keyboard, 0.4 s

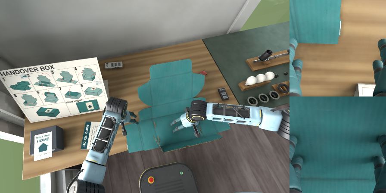R 229 813 218, 0 100 1, -96 0 -27, 112, tips 19 -66 131, 19 66 130, -19 67 131, -19 -66 131. L -94 784 216, 1 100 -1, -96 0 -27, 112, tips 19 66 131, 19 -66 131, -19 -66 131, -19 66 131. Base. Camera 1607, 2 91 42, 100 -2 0

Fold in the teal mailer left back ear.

R> w1 x10 thumb 0 1 0 middle 0 -1 0 L> d26 f11 w46 q6 x1
